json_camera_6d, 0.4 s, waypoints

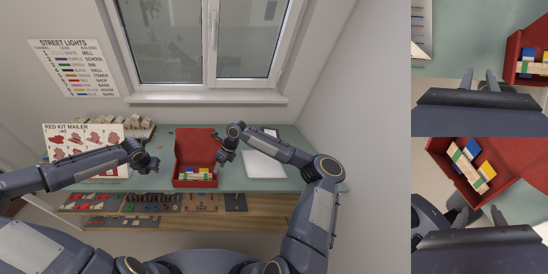R 66 151 671, -27 81 51, 56 -30 77, 52. L -261 166 679, 0 53 85, 100 1 -1, 30. Base. Head 0 40. Camera 1411, 0 -76 -65
{"right": {"position": [0.066, 0.151, 0.671], "rotation": [-0.782, -0.496, 0.378, 0.562, -0.301, 0.770], "gripper": 0.052}, "left": {"position": [-0.261, 0.166, 0.679], "rotation": [0.011, -0.849, 0.528, 1.000, 0.007, -0.009], "gripper": 0.030}, "base": [0.000, 0.000, 0.000], "head": [-0.001, 0.700]}

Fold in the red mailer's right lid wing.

{"right": {"position": [0.121, 0.136, 0.681], "rotation": [-0.586, -0.617, 0.526, 0.710, -0.079, 0.699], "gripper": 0.052}, "left": {"position": [-0.261, 0.166, 0.679], "rotation": [0.010, -0.849, 0.528, 1.000, 0.007, -0.009], "gripper": 0.030}, "base": [0.000, 0.000, 0.000], "head": [-0.001, 0.700]}
